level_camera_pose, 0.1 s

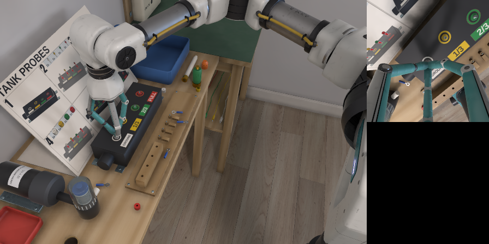R -176 654 568, 0 100 0, 100 0 -8, 0, tips 0 -5 198, 5 2 198, -5 3 199. Base. Camera 741, 1 73 68, 100 -1 0
R456663392500600500600500492000t500500500i500500500m500500500 B500500500

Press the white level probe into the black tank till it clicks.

R456660392500600500600500492013t500489501i509506501m491505501
